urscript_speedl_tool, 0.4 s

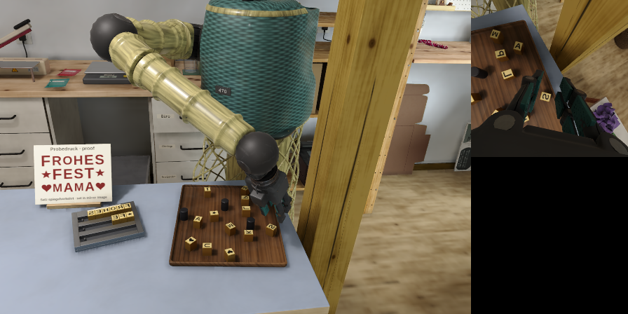R 123 539 757, 28 86 42, 82 1 -57, 34. Base. Camera 1460, 2 47 88, 100 -4 0

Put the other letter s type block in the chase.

speedl(in_tool([-0.005, 0.003, 0.005, -0.01, 0.00, 0.01]), a=5)
rq_move(177)
set_base([0.000, 0.000, 0.000])
